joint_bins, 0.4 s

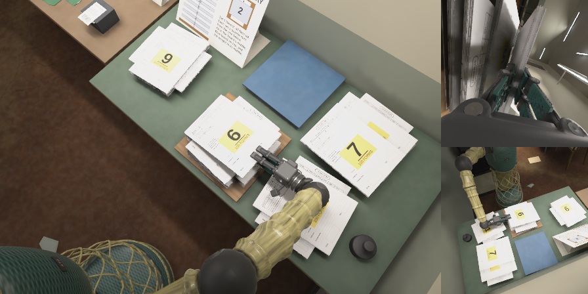R joints 115 20 3 73 -117 87 131, 875 -212 128, -1 99 -16, -2 15 99, 11. Torso joints 620. Base. Camera 569 -405 1160, 22 28 -93, 67 -74 -7

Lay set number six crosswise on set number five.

127 124 124 127 124 122 131 52 128 128 128 128
